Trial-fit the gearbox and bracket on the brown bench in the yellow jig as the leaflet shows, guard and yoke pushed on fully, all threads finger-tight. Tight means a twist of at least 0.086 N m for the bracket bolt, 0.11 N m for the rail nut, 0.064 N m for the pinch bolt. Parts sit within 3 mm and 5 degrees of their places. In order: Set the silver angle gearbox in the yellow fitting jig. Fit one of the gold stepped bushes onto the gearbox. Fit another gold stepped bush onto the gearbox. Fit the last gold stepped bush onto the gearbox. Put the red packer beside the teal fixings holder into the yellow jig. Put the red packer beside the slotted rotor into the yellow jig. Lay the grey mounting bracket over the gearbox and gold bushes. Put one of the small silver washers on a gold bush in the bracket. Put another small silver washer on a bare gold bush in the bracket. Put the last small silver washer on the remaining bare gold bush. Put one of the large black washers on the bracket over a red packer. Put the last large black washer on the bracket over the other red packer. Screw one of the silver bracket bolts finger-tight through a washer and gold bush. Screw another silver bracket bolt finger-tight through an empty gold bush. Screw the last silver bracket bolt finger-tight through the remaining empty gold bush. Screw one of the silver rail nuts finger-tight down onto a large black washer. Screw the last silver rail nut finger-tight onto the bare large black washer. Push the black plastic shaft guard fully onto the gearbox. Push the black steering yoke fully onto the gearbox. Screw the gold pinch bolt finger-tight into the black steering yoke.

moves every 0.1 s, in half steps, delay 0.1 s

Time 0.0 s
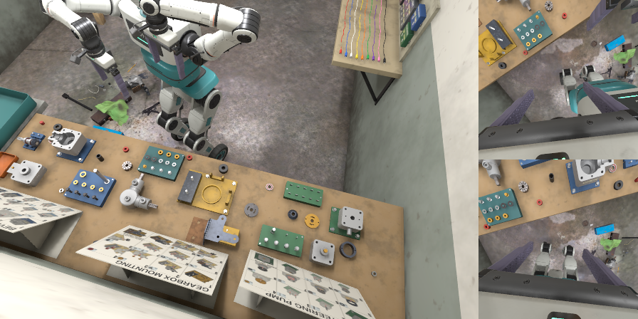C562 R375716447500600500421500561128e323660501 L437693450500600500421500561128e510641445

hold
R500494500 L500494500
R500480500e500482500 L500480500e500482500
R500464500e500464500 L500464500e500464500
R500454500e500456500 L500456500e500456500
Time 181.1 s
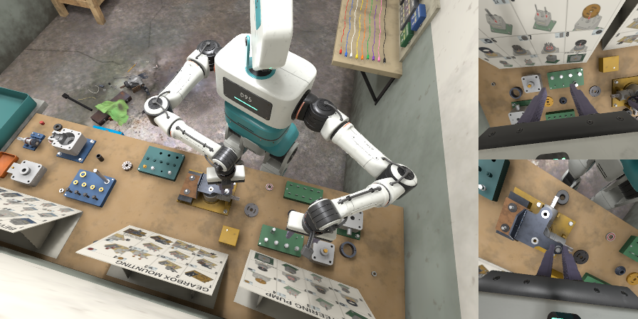C562 R496749344500600500598500519020e437685391 L558724295500600500403500525060e622678327

hold
R500500500500500500500
hold
R500500500500500500480
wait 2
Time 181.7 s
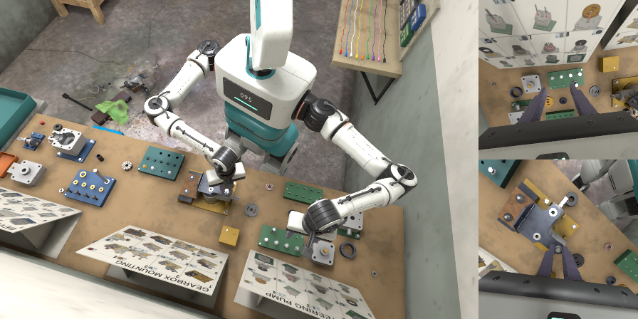C562 R496749344500600500596500529020e437685391 L558724295500600500403500525060e622678327

hold
R500500500500508500500
R500500500500548500500e498496501
R500500500500592500500
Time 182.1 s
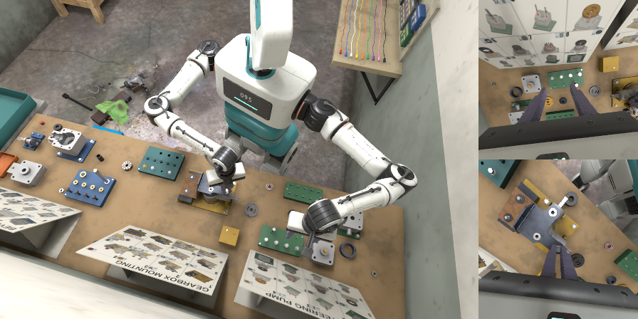C562 R496749344500600500596500527011e437685391 L558724295500600500403500525060e622678327

R500500500500612500500
R500500500500616500500e498502501
R500500500500616500500
R500500500500616500500
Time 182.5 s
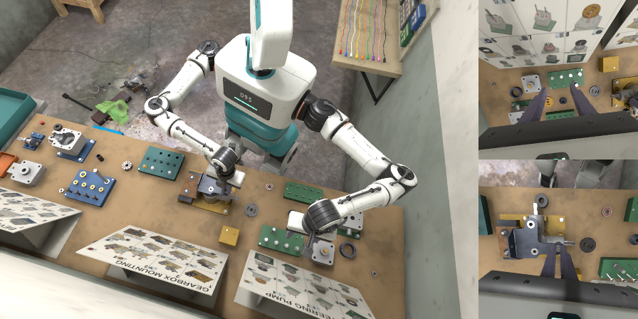C562 R496749344500600500588500453011e437685391 L558724295500600500403500525060e622679327

R500500500500616500500e498498501
R500500500500616500500
R500500500498616501500
R502500499498616501500
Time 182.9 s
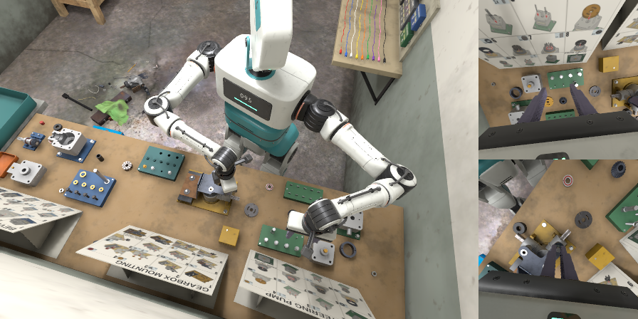C562 R496749344500600500521500402011e437685391 L558724295500600500403500525060e622679327

R502500499500616500500e502500499
R502500499500616500500
R502500499500616500500
R502500499500616500500
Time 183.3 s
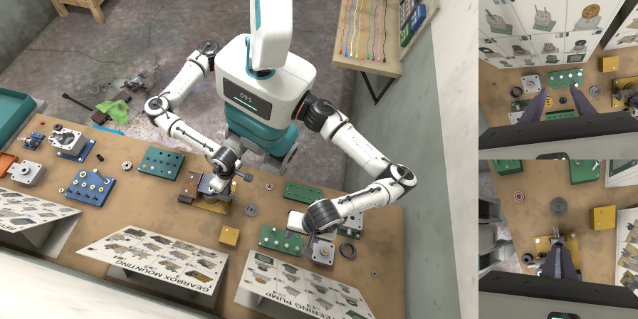C562 R496749345499600500438500421011e438686391 L558724295500600500403500525060e622679327

R502500499500616500500e500500500
R502500499498616501500
R501500497498616501500
R499500498497616499500
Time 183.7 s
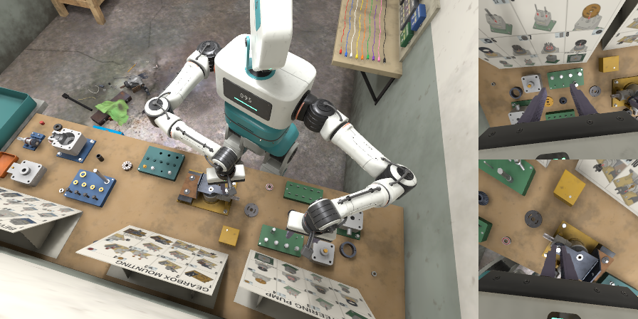C562 R496749345499600500400499497011e438686391 L558724295500600500403500525060e622679327

R499500498499616498500e498504501
R499500498500608500500
R500500500500570500500
hold
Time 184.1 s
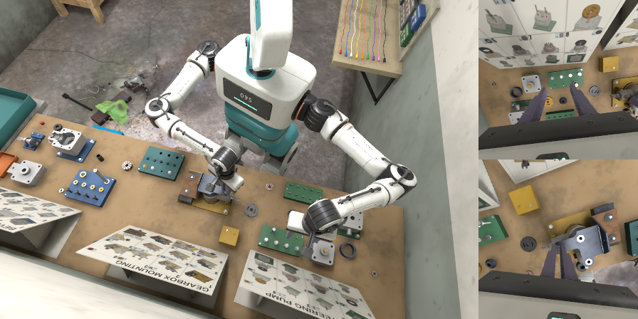C562 R496749344500600500431500572011e438688391 L558724295500600500403500525060e622679327

R500500500
hold
R500500500500502500512
hold
hold
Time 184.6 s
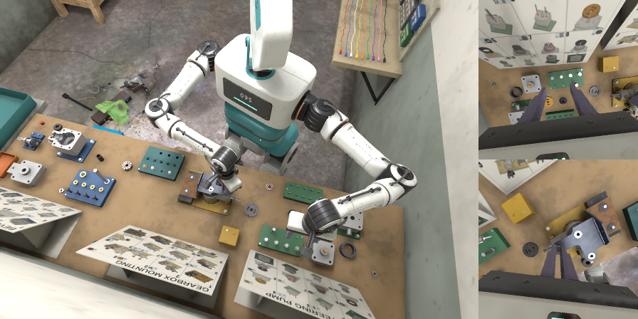C562 R496749344500600500440500580011e437688391 L558724295500600500403500525060e622679327

hold
hold
hold
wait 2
R500488500
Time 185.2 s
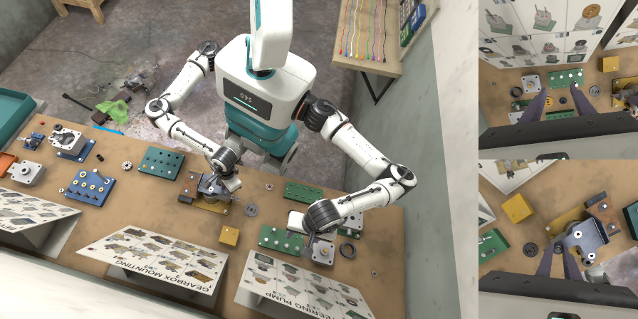C562 R496749344500600500440500580023e438688391 L558724295500600500403500525060e622679327

R500474500500498500500
R494462502500492500500
R485456507500484500503
R465470515500468500500
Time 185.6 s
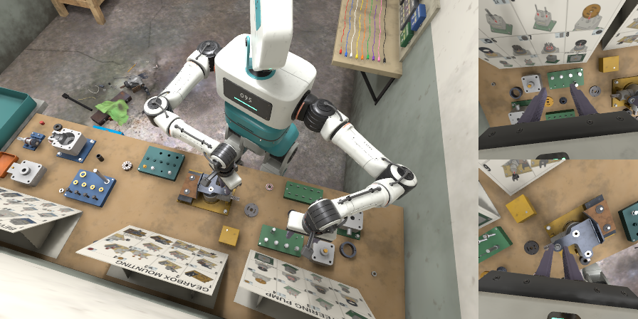C562 R495743345500600500437500577023e437686391 L558724294500600500403500525060e622679327

R447488521500448500500
R431498529500430500500
R420500534501420502500e436500552
R414500536501414502500e438494556
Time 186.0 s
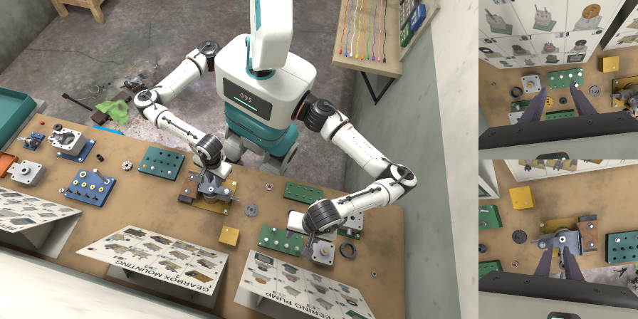C562 R482740350500600499410500544026e428684398 L558724294500600500403500525060e622679327

R414500536503412501500
R415500535503412501500
R415500535500414500500
R415500537500414500500
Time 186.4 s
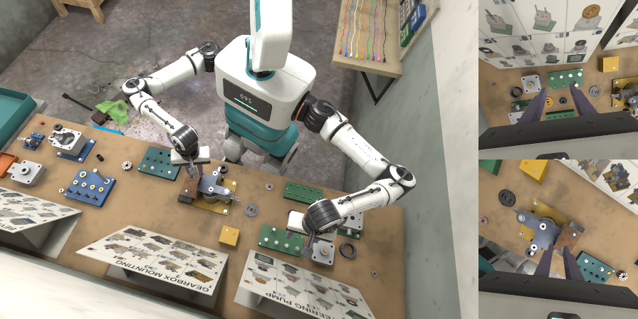C562 R464740358500600500402500480026e415684411 L558724294500600500403500525060e622679327

R415500537501412502500
R415500535501412502500e466494566
R417502533501414502500
R425506531501422502500
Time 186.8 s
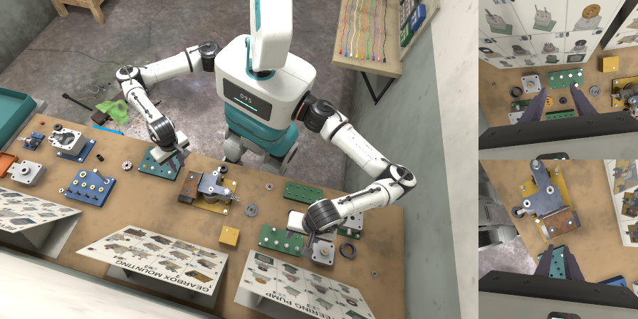C562 R445740366500600500434500425026e406685426 L558724294500600500403500525060e622679327

R436516526500434500500
R456534516500454500500
R473552510501472502500
R487558506501488502500
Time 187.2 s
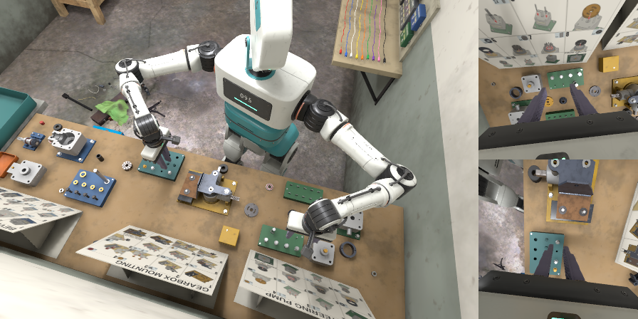C562 R433745371500600500471500404026e402687438 L558724295500600500403500525060e622679327

R497558502500496500500
R500546500
R500532500
R502518499
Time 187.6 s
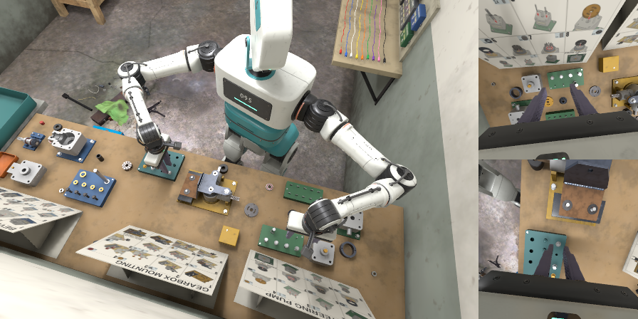C562 R432756371500600500475500403026e402692440 L558724295500600500403500525060e622679327

R500510500
R500504500
hold
hold
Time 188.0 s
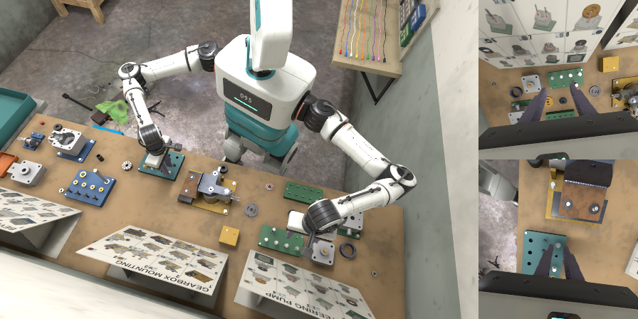C562 R432759371500600500475500403026e402694440 L558724295500600500403500525060e622679327

R500500500
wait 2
R500506500500498500500
R500516500500494500500
R500524500500494500500
R499526498498494501500
R500524500
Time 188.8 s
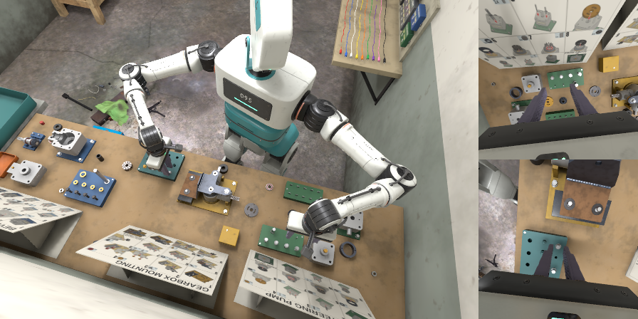C562 R432762371500600500478500402026e402695440 L558724295500600500403500525060e622679327

R500520500
R500512500
hold
hold
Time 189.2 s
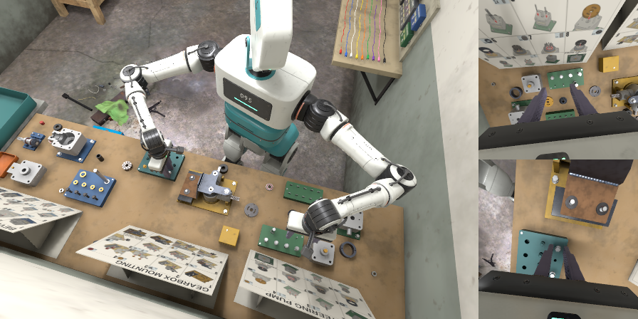C562 R432766371500600500480500402026e402697440 L558724295500600500403500525060e622679327

R500500500500500500474
hold
hold
hold
hold
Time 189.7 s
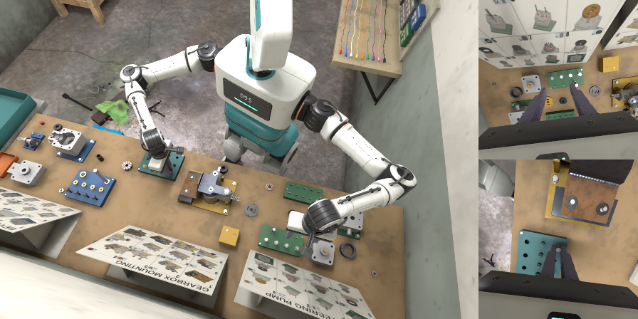C562 R432766371500600500480499402011e402697440 L558724295500600500403500525060e622679327

hold
hold
hold
R500488500
R500472500e498480497
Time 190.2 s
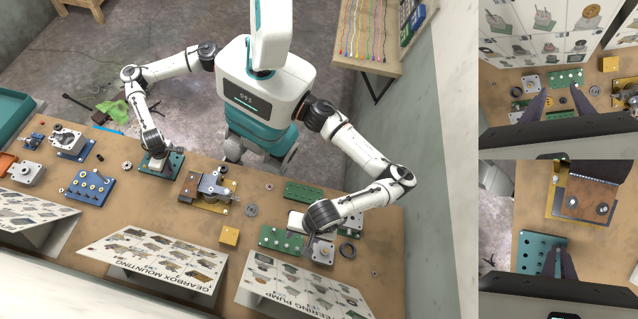C562 R432766371500600500480500402011e402697440 L558724295500600500403500525060e622679327

R500446500
R500424500
R500406500
R502400499502498499500
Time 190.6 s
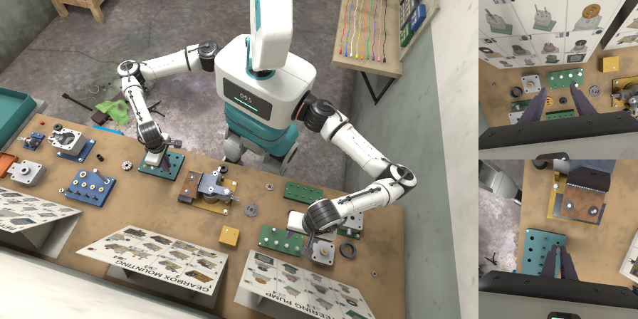C562 R432752371500600499479499402011e402691440 L558724295500600500403500525060e622679327

R510408496503488501500
R520424490503476501500
R533452481500456500500
R548478475500438500500e513486461
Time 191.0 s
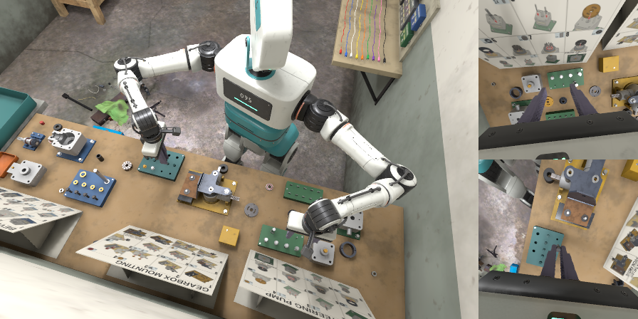C562 R435734369500600500493500400011e402684436 L558724295500600500403500525060e622679327

R558496468500424500500e521490447
R565500464500418500500
R567502464499414498500e529482444
R567500464499414498500e529476449
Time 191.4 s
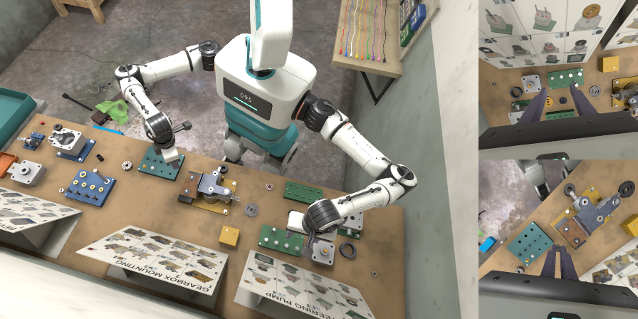C562 R448733362499600501549501413011e407681425 L558724294500600500403500525060e622678327

R566498466499414498500e534484445
R566500466499414498500
R566502466500414500500
R567500464500414500500
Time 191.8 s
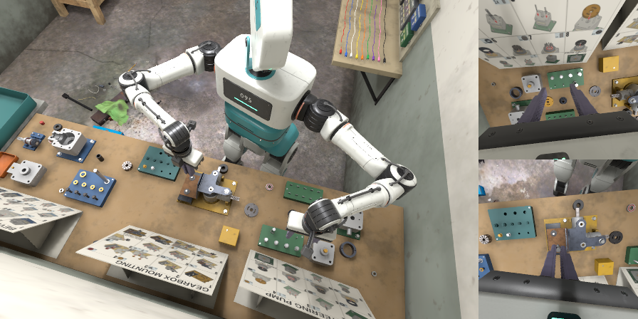C562 R462733355500600501592500461011e414678413 L558724295500600500403500525060e622679327

R566500466497414499500
R561500469497420499500
R548504475499436498500
R533510481500456500500
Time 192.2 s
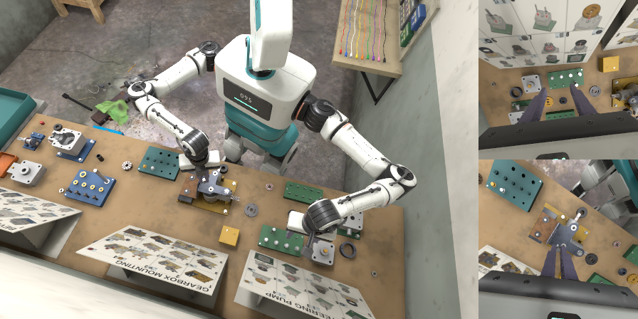C562 R476733348499600500598501521011e424679402 L558724295500600500403500525060e622679327

R518518491500476500500e511504491
R508522497499490498500e502502499
R502518499499496498500e497506502
hold
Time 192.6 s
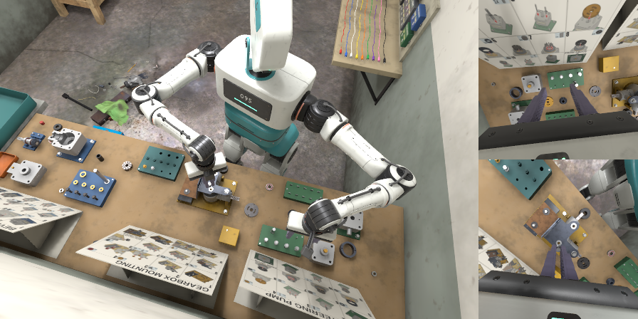C562 R480737346500600500593500537011e427679398 L558724295500600500403500525060e622679327

R500502500
R500504500
hold
hold
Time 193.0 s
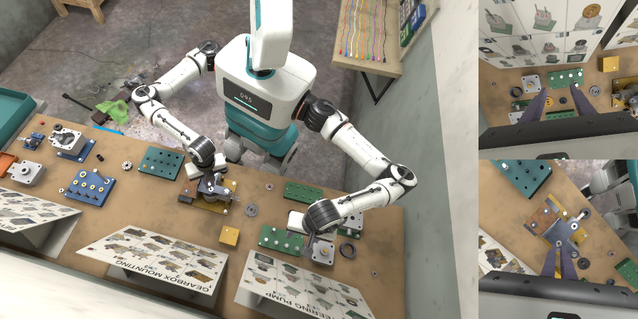C562 R480737346500600500593500537011e427680399 L558724295500600500403500525060e622679327

hold
R501510502
R504522502
R503526501
R501522502
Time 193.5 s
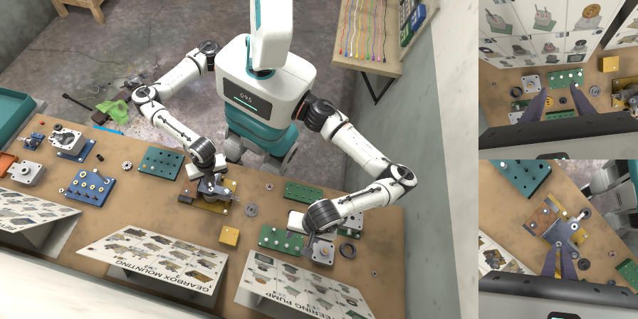C562 R480740346500600500593500537011e427682399 L558724295500600500403500525060e622679327

R498516501
R497510499
R499514498
R500518500
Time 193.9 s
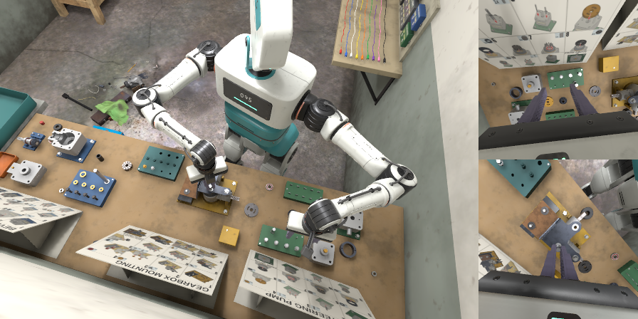C562 R480743346500600500593500537011e427684399 L558724295500600500403500525060e622679327

R500520500
R500518500
R500510500
hold
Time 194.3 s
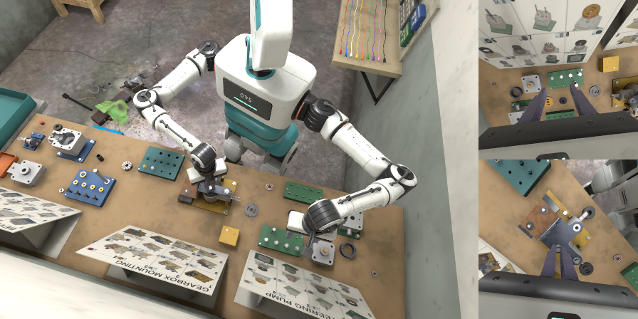C562 R480748346500600500593500537011e427686399 L558724295500600500403500525060e622679327

hold
R502502499500550500500
R502502499500598500500
R502502499500616500500e500500500
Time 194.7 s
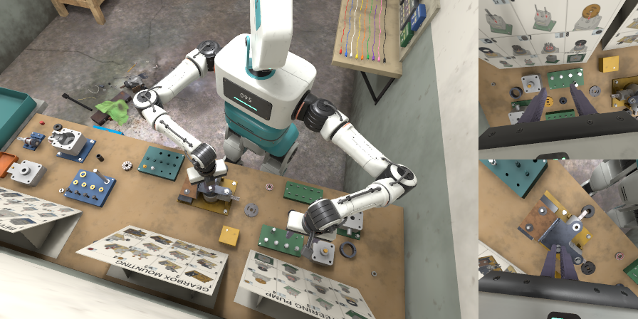C562 R480748346500600500597500523011e427686399 L558724295500600500403500525060e622679327

R503502501500618500500
R503502501500620500500
R503502501500620500500
R503502501499618498500
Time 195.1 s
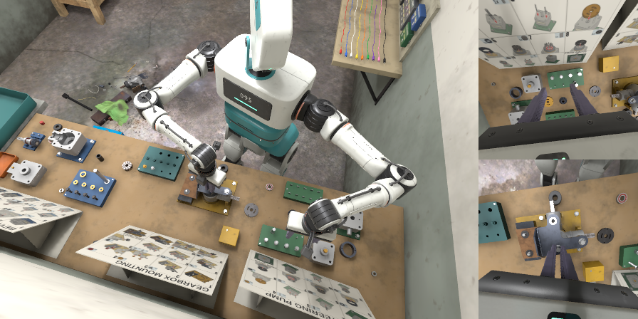C562 R480748346499600500580501440011e427687399 L558724295500600500403500525060e622679327

R503502501499618498500e500502500
R504502500500618500500
R504502500500618500500
R503502498499618498500
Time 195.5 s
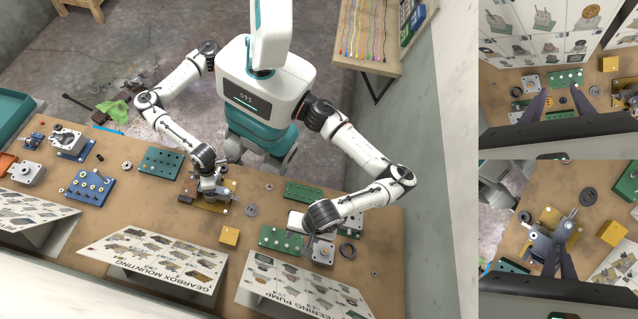C562 R479748346499600500504500400011e427687399 L558724295500600500403500525060e622679327

R503502498499618498500e500504500
R503502498499620498500
R503502498499620498500
R503502498499618498500
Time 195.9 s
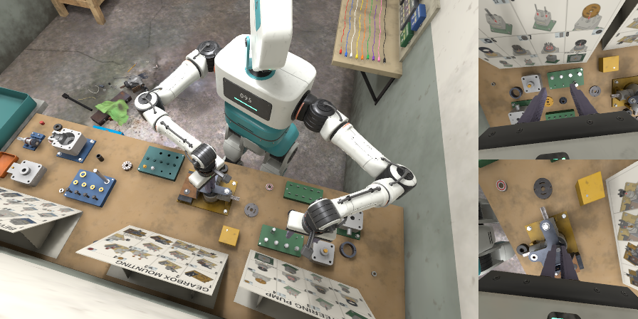C562 R480748346499600500425500434011e427689399 L558724295500600500403500525060e622679327

R503502498497618499500
R502502496498618501500e503504498
R502502496500618500500
R502502496499618498500
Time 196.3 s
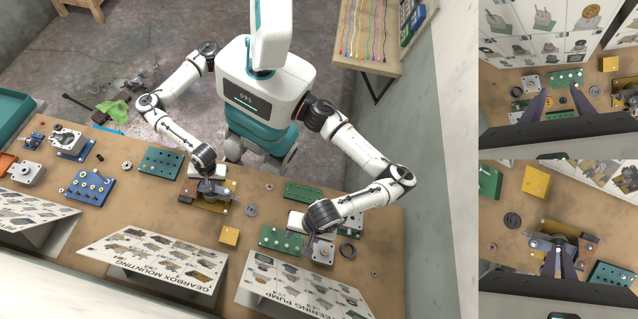C562 R480748346499600500401499516011e428690399 L558724295500600500403500525060e622679327

R501502497497618499500e498510504
R501502497497620499500
R501502497499620498500
R501502497499618498500e502506499
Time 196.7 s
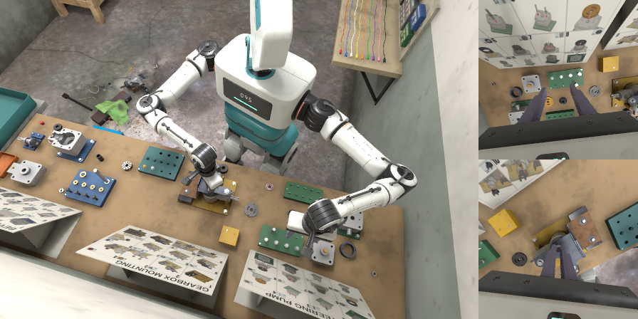C562 R480748346499600500451500587011e428692399 L558724295500600500403500525060e622679327

R501502497498610501500
R502502499500568500500
R502502499499524498500
hold
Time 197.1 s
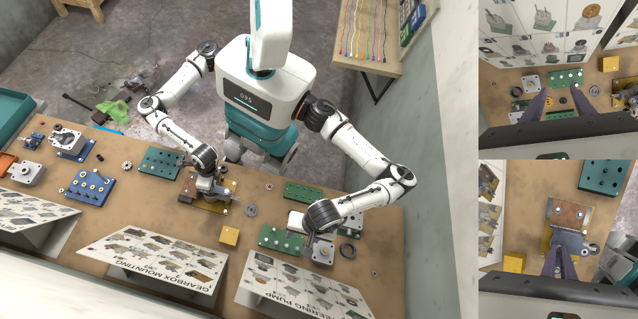C562 R480748346499600500522500598011e428694398 L558724295500600500403500525060e622679327

hold
R502502499500500500510
R502502499500500500509
hold
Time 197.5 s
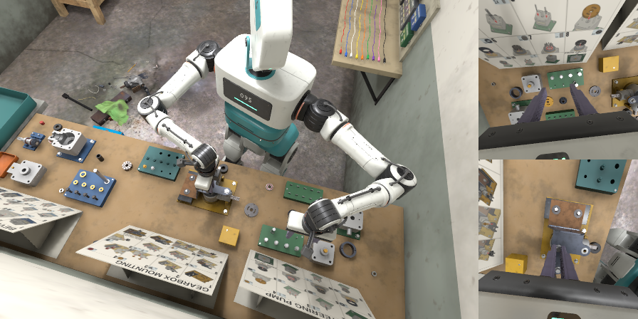C562 R480748346499600500524500597011e428694399 L558724295500600500403500525060e622679327

hold
hold
hold
R498500501500490500500
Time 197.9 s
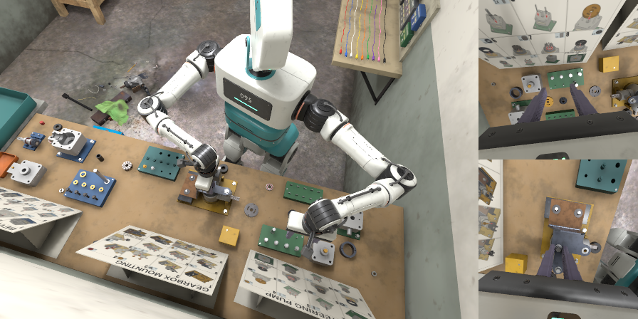C562 R480748346500600500524500597020e428694399 L558724294500600500403500525060e622679327

R498498501500450500500
R500498500500408500500
R499498498500390500500
R499500498500386500500e499486498
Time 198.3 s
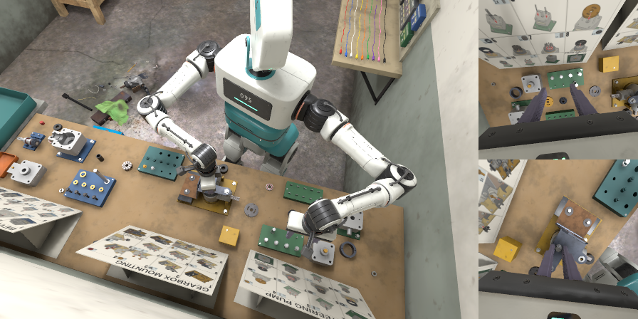C562 R480748346500600500477500597020e428693399 L558724295500600500403500525060e622679327

R500500500500384500500
R500500500500384500500
R500500500500384500500
R500500500500384500500
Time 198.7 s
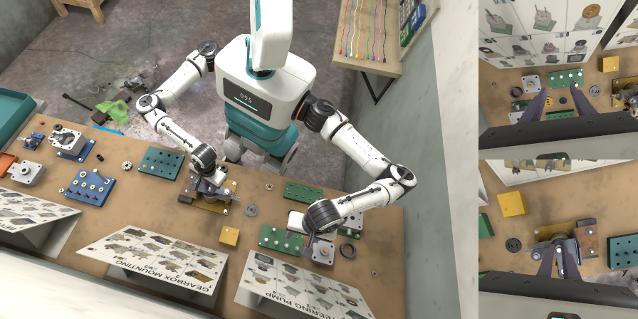C562 R480748346500600500411500546020e428691399 L558724295500600500403500525060e622679327

R500500500501384502500e501486497
R500500500501384502500
R500500500500384500500
R500500500500384500500
